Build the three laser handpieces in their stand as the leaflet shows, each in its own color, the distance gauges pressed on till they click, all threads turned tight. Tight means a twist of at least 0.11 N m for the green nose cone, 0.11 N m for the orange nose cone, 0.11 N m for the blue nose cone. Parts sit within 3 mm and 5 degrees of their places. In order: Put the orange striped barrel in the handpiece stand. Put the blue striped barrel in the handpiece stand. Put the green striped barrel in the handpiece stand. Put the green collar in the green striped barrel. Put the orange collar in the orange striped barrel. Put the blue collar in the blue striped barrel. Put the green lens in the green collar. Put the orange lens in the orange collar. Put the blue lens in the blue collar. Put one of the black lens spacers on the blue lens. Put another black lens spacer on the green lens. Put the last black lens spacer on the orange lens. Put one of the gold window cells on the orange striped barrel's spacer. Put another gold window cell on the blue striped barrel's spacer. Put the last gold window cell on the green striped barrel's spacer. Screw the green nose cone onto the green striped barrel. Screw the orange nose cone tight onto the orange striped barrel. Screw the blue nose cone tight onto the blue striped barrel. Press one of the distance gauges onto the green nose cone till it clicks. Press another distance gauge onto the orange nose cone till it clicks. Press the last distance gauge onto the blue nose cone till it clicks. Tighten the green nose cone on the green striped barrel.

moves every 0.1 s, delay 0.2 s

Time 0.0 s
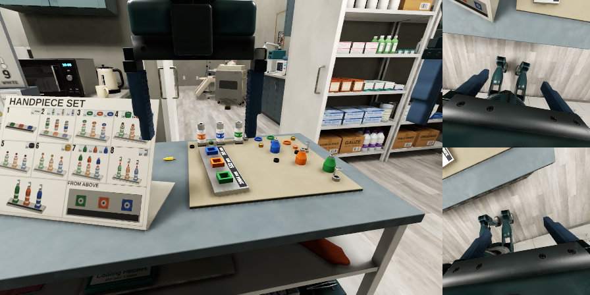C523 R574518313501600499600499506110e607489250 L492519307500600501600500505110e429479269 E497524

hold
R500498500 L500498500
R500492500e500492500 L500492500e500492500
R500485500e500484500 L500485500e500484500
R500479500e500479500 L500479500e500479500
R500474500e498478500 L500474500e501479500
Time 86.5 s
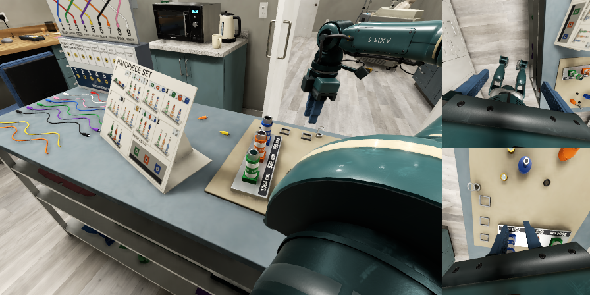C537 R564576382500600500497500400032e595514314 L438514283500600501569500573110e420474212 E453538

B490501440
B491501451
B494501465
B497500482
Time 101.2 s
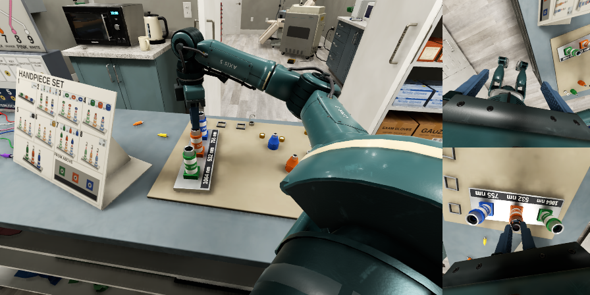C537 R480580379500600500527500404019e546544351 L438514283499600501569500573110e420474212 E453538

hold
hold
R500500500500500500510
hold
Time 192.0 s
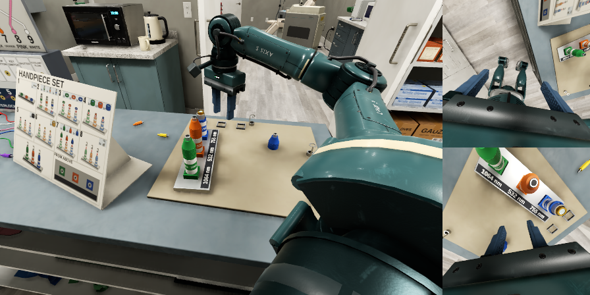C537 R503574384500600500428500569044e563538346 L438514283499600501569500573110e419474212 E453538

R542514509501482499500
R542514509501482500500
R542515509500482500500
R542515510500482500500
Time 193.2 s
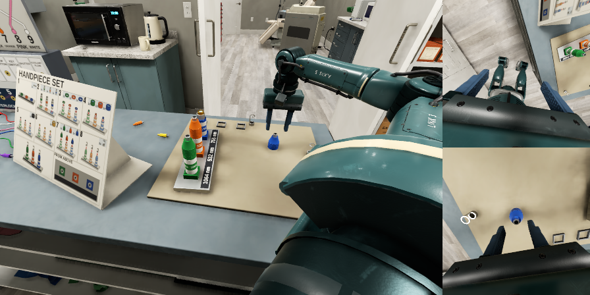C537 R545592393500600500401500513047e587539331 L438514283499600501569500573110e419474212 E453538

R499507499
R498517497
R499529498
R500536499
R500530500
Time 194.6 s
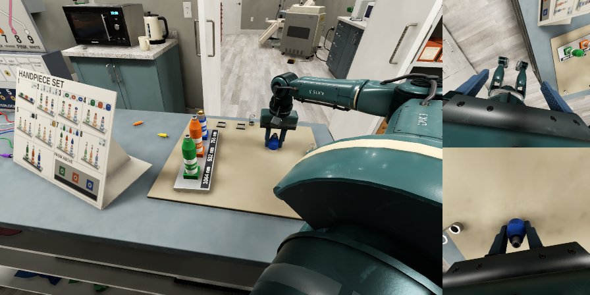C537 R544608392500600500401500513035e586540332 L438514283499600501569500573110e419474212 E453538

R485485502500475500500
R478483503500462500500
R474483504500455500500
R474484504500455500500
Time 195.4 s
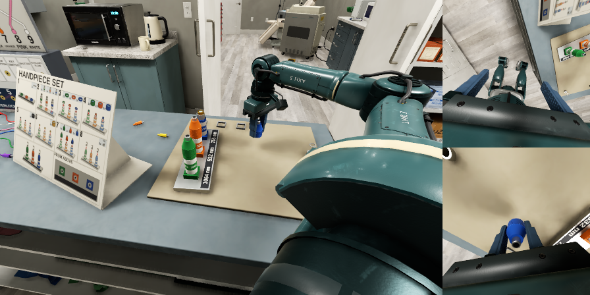C537 R527596395500600500433500426035e578541338 L438514283499600501569500573110e419474212 E453538

R474484504500455500500
R473484504500455500500
R473484503500455500500
R473484504501455500500
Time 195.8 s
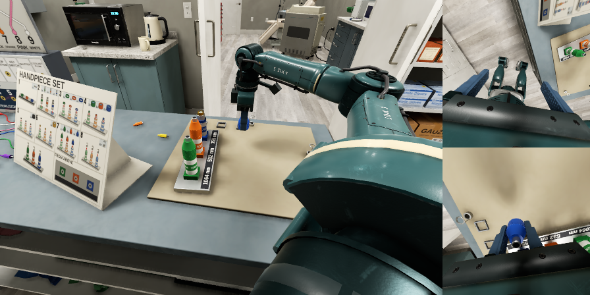C537 R516590397500600500495500400035e570541343 L438514283499600501569500573110e419474212 E453538

R473485504501454500500
R473485504500454500500e476493508 Le500501500
R474484504500455500500
R474484504501456500500
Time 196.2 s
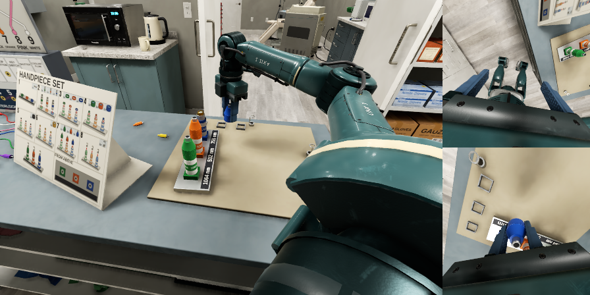C537 R504583399500600500560500420035e560540347 L438514283499600501569500573110e419474212 E453538

R473485504501455500500
R473485504500454500500
R473486504500455500500
R474489503500458500500
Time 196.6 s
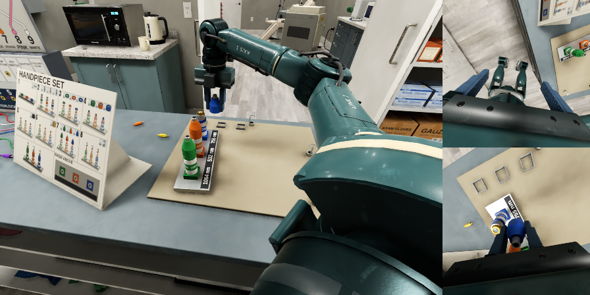C537 R492576400500600500597500476035e548537351 L438514283499600501569500573110e419474212 E453538

R478495503501469500500
R484500503501482500500
R492502502500492500500
R498501500500497500500
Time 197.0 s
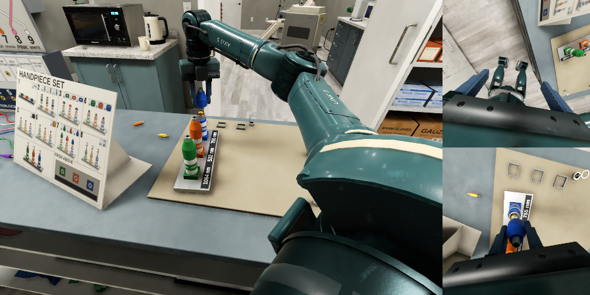C537 R482572402500600500596500529035e536534352 L438514283499600501569500573110e419474212 E453538

hold
hold
R501505502
R502510503
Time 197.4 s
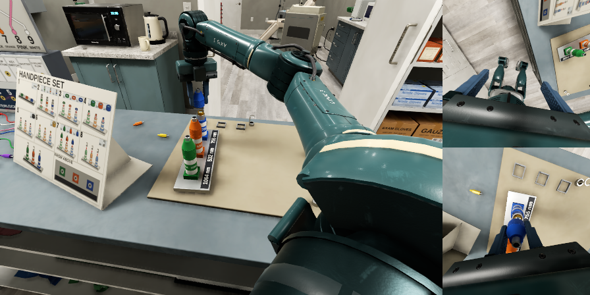C537 R481573402500600500594500534035e534534352 L438514283499600501569500573110e419474212 E453538

R502516502
R501519501
R501518501
R500513501
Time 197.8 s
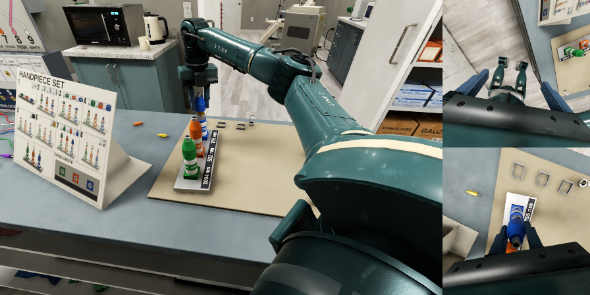C537 R481578403500600500594500533035e535536352 L438514283499600501569500573110e419474212 E453538

R500510500
R500508500
R500505500
hold
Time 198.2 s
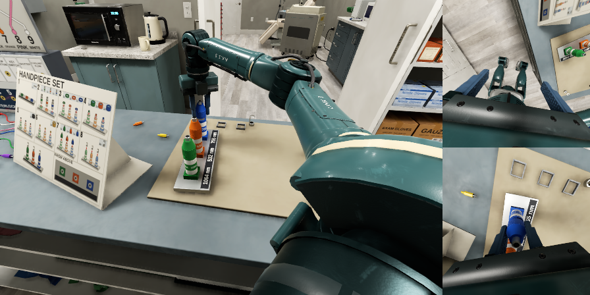C537 R482584403500600500594500533035e536538352 L438514283499600501569500573110e419474212 E453538

hold
R500501500500523500500
R500501500500546500500
R500501500500554500500
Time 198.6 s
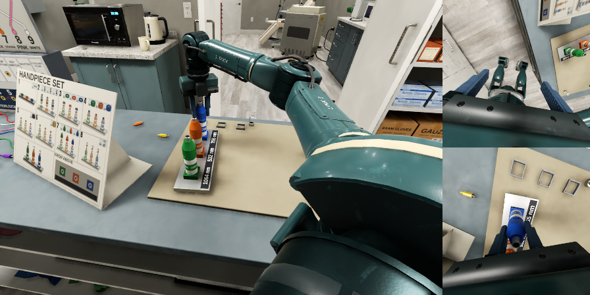C537 R481584403500600500596500530035e536539352 L438514283499600501569500573110e419474212 E453538

R500501500500554500500
R500501500500555500500
R500501500500555500500e500497499
R500501500500555500500
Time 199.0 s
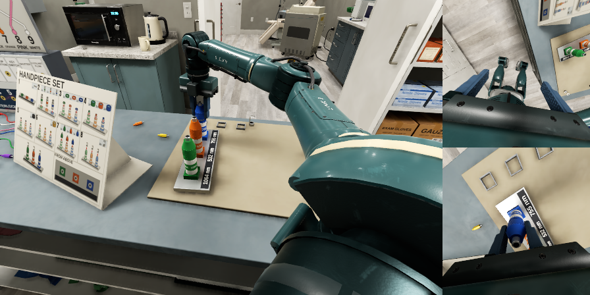C537 R481584403500600500587500451035e536539352 L438514283499600501569500573110e419474212 E453538

R500501500500555501500
R500501500500556501500
R499501500500555500500
R499501501499555500500
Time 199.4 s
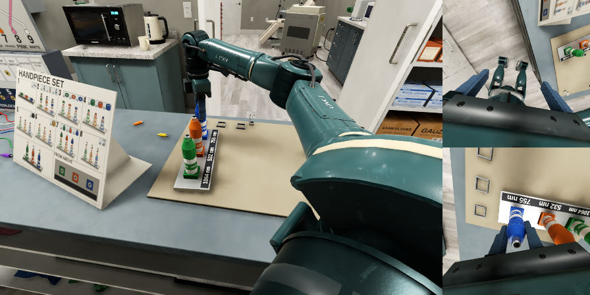C537 R481584403500600500523500403035e536538352 L438513283499600501569500573110e419474212 E453538

R500501501500555500500
R500501500500555500500
R500501500500555501500
R500501501500555500500
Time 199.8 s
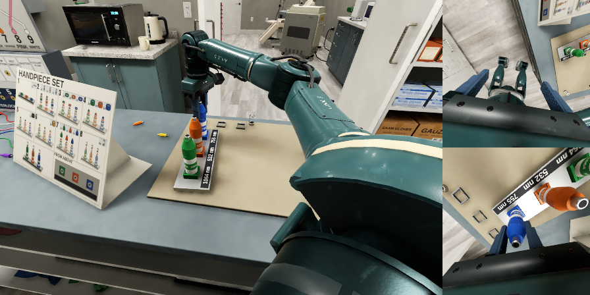C537 R481584403500600500443500418035e535539352 L438514283499600501569500573110e419474212 E453538

R499501501500555500500
R499501501500555500500
R500501500500554500500
R500501500500555500500
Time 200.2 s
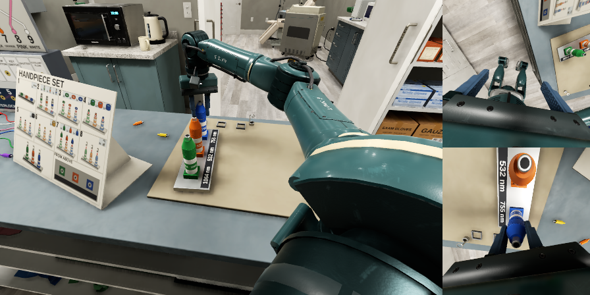C537 R481584403500600500401500486035e535539352 L438514283499600501569500573110e419474212 E453538

R500501501500555500500
R500501501500556500500
R500501501500555500500
R500501500500554500500e502499501
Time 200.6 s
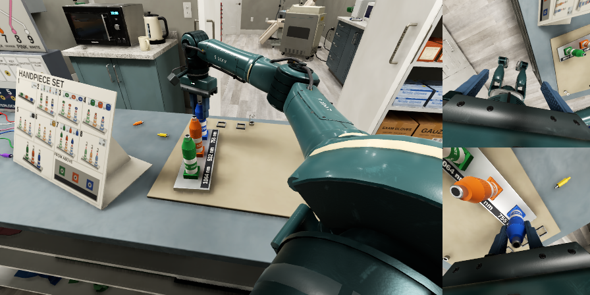C537 R481584403501600500423501564035e535540352 L438514283499600501569500573110e419474212 E453538

R500501500500554500500
R500501500500555501500
R500501501500551500500
R500501501500531500500
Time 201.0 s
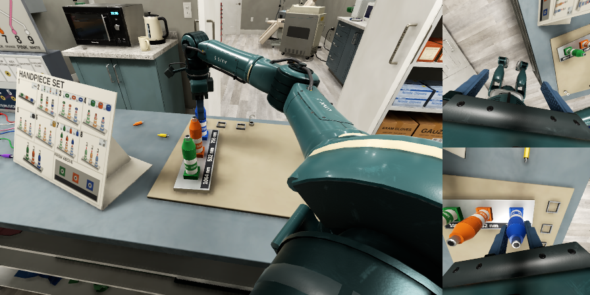C537 R481584403500600500495500600035e535540352 L438514283499600501569500573110e419474212 E453538

R500501500500511500500
hold
hold
R500501501500500500510
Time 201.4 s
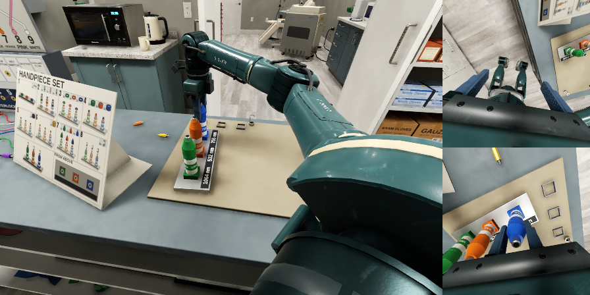C537 R481584403500600500533500594035e535540352 L438514283499600501569500573110e419474212 E453538

R500501501500500500509
R500501500
hold
R500499500500496500500
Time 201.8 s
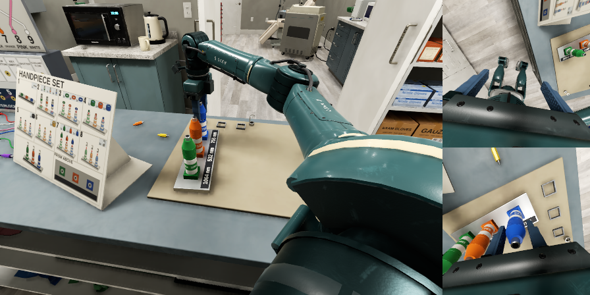C537 R481584403500600500533500594044e535540352 L438514283499600501569500573110e419474212 E453538

R500500500500477500500
R500500500500456500500
R500500500500446500500
R500500500500445500500
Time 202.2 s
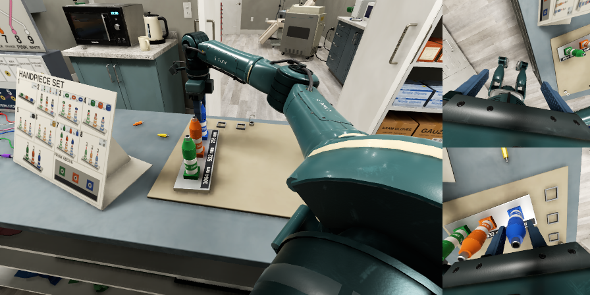C537 R481584403500600500519500598044e535540352 L438514283499600501569500573110e419474212 E453538

R500500500500446500500
R500500500500445500500
R500500500500445500500
R500500500500445500500
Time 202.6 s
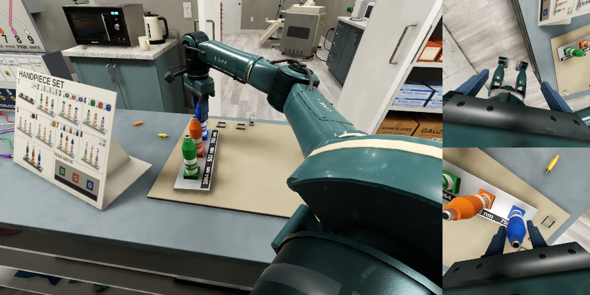C537 R481584403500600500434500575044e535540352 L438514283499600501569500573110e419474212 E453538

R500500500500445501500
R500500500500444501500
R500500500501444500500
R500500500501446500500
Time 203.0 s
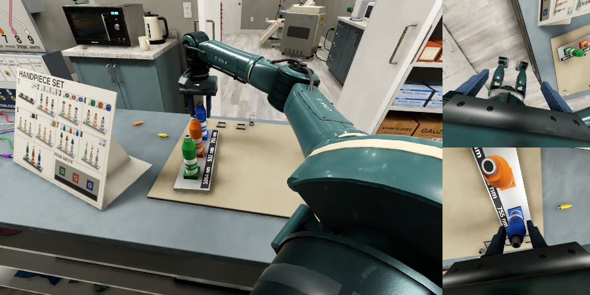C537 R481584403500600500400500501044e535540352 L438514283499600501569500573110e419474212 E453538

R500500500500445500500
R500500500500445500500
R499500500500445500500
R500499500500445500500e501495500 Le500500499
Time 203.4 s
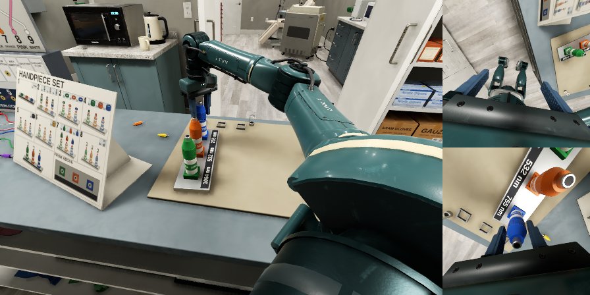C537 R482585403500600500431500427044e536540352 L438514283499600501569500573110e419474212 E453538

R500500500500445500500
R500500500501445500500
R500500500500445500500
R500500500500445500500
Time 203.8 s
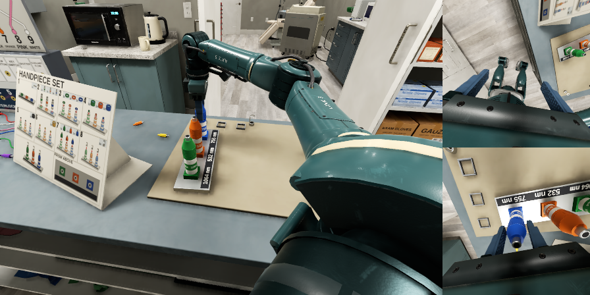C537 R481584403500600500508500400044e536539352 L438514283499600501569500573110e419474212 E453538

R499500500500445500500
R500500500500445500500
R500500500500445500500
R500500500500446500500
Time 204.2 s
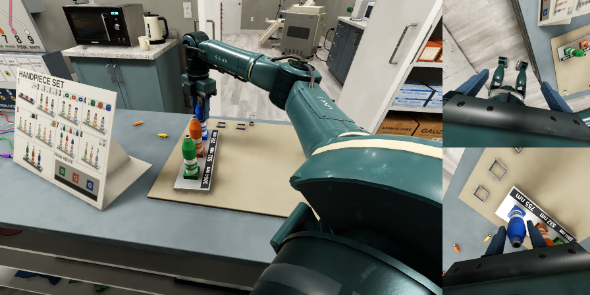C537 R481584403500600500579500439044e536539352 L438514283499600501569500573110e419474212 E453538

R500500500500446500500
R500500500500448500500
R500500500500468500500
R500500500500489500500
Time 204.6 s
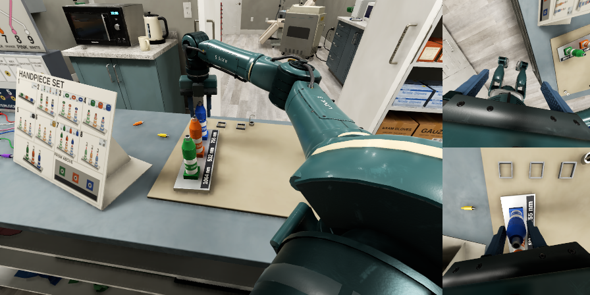C537 R481584403500600500599500516044e536539352 L438514283499600501569500573110e419474212 E453538

hold
R500500500500500500481
hold
hold
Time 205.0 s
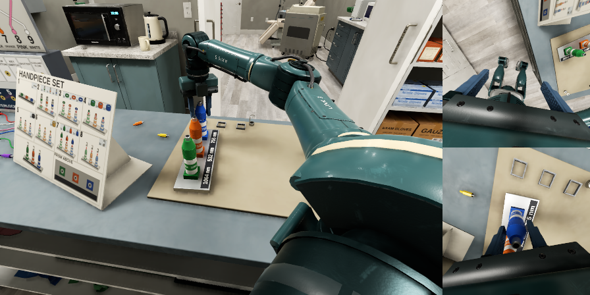C537 R481584403500600500594500535044e535539352 L438514283499600501569500573110e419474212 E453538

hold
R500500500500504500500
R500500500500523500500
R500500500500544500500
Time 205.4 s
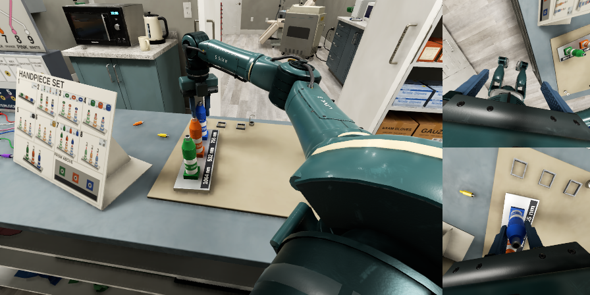C537 R481584403500600500594500534035e535539352 L438514283499600501569500573110e419474212 E453538

R500500500500553500500
R500500500500555500500
R500500500500555500500
R500500500500554500500
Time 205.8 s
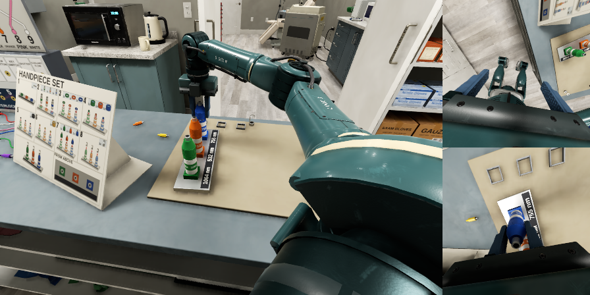C537 R481584403500600500598500481035e535539352 L438514283499600501569500573110e419474212 E453538

R500500500500555500500
R500500500500556500500e501498499
R500500500500555500500
R500500500500555500500
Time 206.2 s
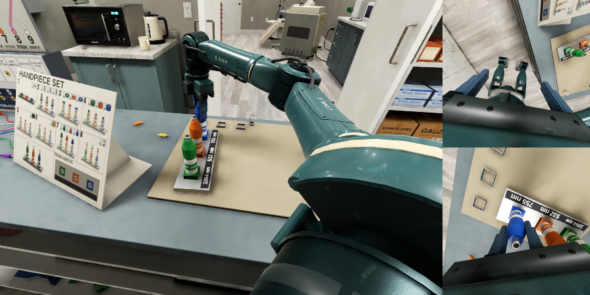C537 R481584403500600500543500410035e536539352 L438514283499600501569500573110e419474212 E453538

R500500500500555500500
R499500500500555500500
R499500500500555501500
R500500500500555501500
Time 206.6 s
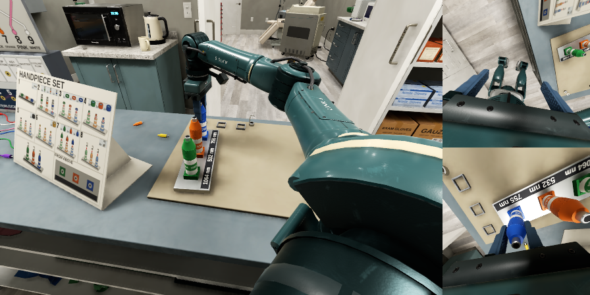C537 R482585403500600500462500407035e536539352 L438514283499600501569500573110e419474212 E453538

R500500500500555501500
R499500500500555500500
R499500501500555500500
R499500501500555500500
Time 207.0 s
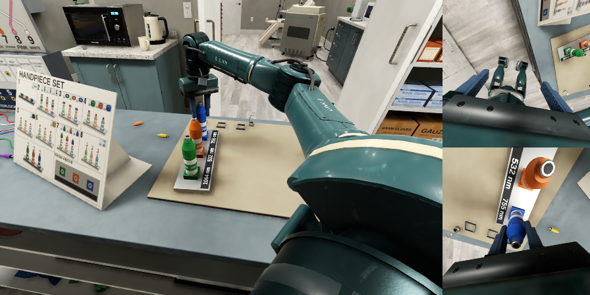C537 R482585403500600500406500466035e536540352 L438514283499600501569500573110e419474212 E453538

R500500500500556501500
R500500500501554501500e503498500 Le500501500
R500500501500555500500
R500500501500555500500
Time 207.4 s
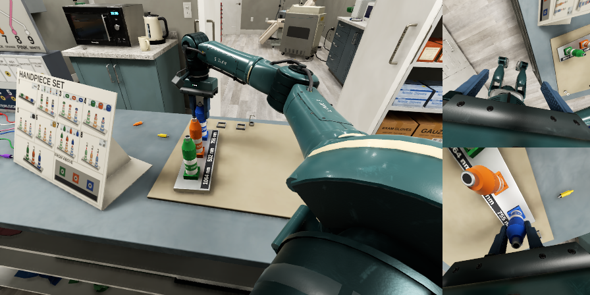C537 R481585403500600500411500546035e535541352 L438514283499600501569500573110e419474212 E453538

R500500500500555500500
R500500500501555500500
R500500500500555500500
R500500501500551500500
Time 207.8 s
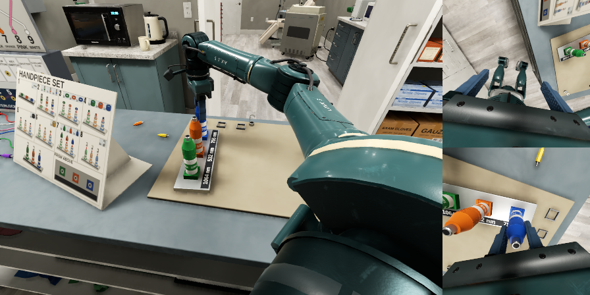C537 R481585403500600500474500597035e535540352 L438514283499600501569500573110e419474212 E453538

R500500501500533500500
hold
hold
R500500500
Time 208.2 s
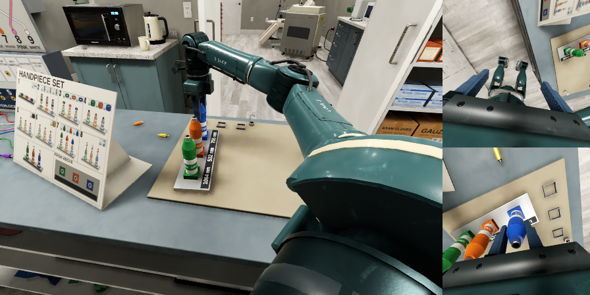C537 R481585403500600499533501594035e535541352 L438514283499600501569500573110e419474212 E453538

hold
R500500500501500500510
R500500500500500500509
R500500500500500500500
R500500500
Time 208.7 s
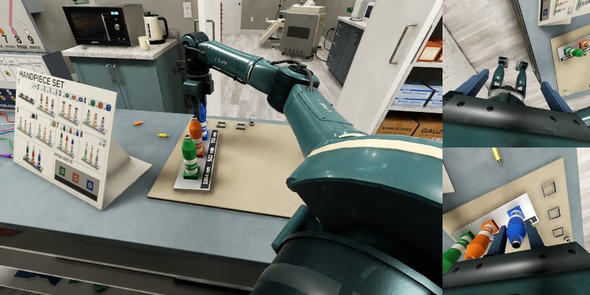C537 R481585403500600500533500594043e535541352 L438514283499600501569500573110e419474212 E453538

R500500500500497500500
R500500500500477500500
R500500500500456500500
R500500500500448500500
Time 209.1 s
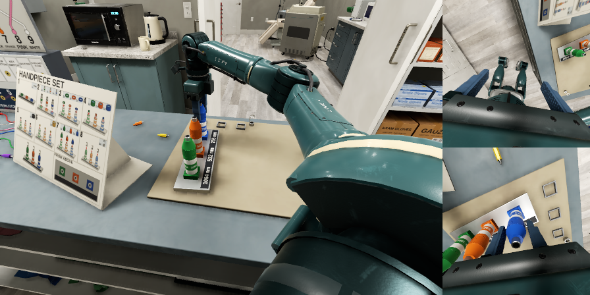C537 R481585403500600500531500595044e535541352 L438514283499600501569500573110e419474212 E453538

R500500500500446500500
R500500500500445500500
R500500500500445500500
R500500500500445500500
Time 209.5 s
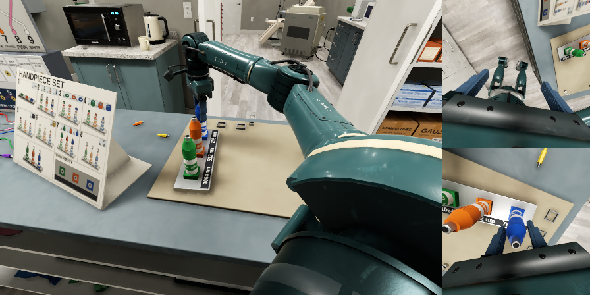C537 R481585403500600500450500587044e535540352 L438514283499600501569500573110e419474212 E453538

R500500500500445500500
R500500500500445500500
R500500500501445501500
R500500500501445501500
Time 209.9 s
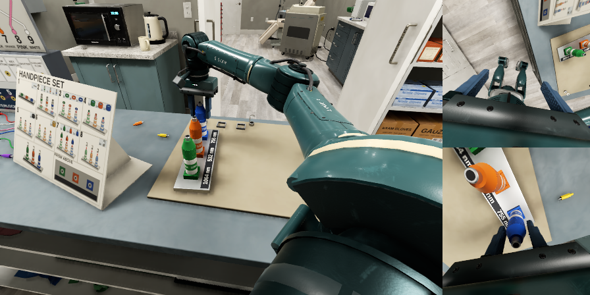C537 R481585403501600500405501532044e535540352 L438514283499600501569500573110e419474212 E453538

R500500500500446500500
R499500500500444499500
R500500500500445500500
R500500500500446500500e502496500 Le501500500
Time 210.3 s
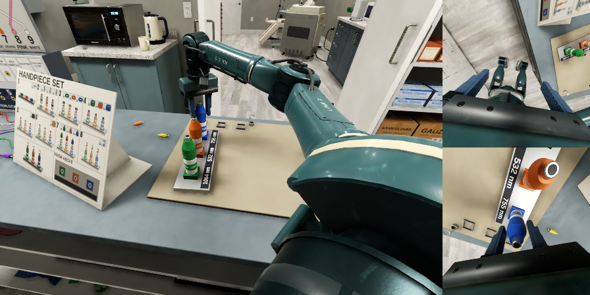C537 R481585403500600500418500443044e536540352 L438514283499600501569500573110e419474212 E453538

R500500500500444500500
R500500500500444500500
R500500500500445500500
R500500500500446500500
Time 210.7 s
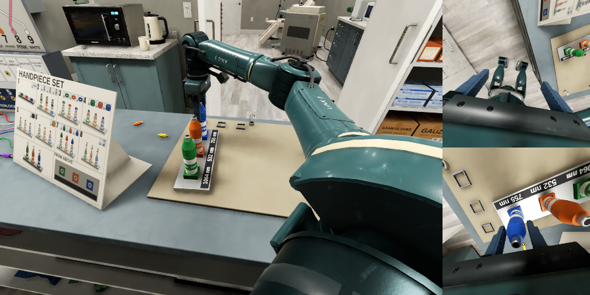C537 R481584403500600500488500401044e535539352 L438514283499600501569500573110e419474212 E453538

R500500500500446500500
R500500500500446500500
R500500500500445500500
R500500500500445500500
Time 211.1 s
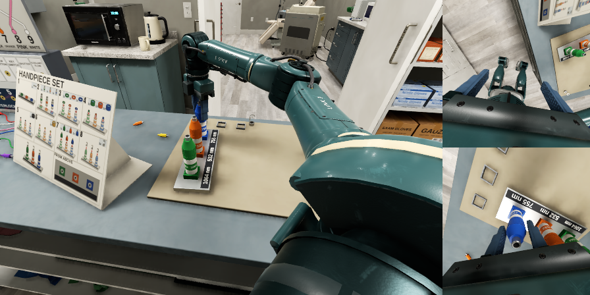C537 R481585403500600500565500424044e535539352 L438514283499600501569500573110e419474212 E453538

R500500500500445500500
R500500501500445500500
R500500501500449500500
R500500500500468500500
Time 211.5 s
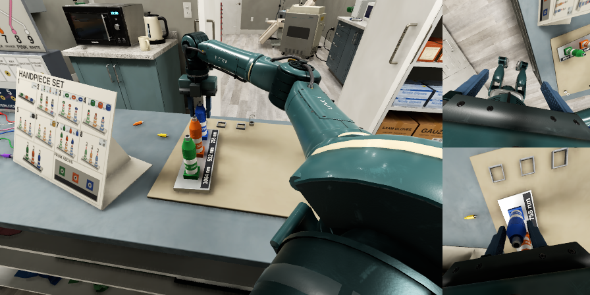C537 R481585403500600500600500496044e535539352 L438514283499600501569500573110e419474212 E453538

R500500500500489500500
hold
R500500500500500500481
hold
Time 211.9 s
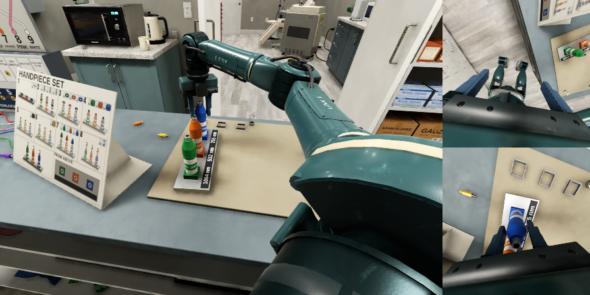C537 R481585403500600500594500535044e535539352 L438514283499600501569500573110e419474212 E453538

hold
hold
R500500500500504500500
R500500500500523500500
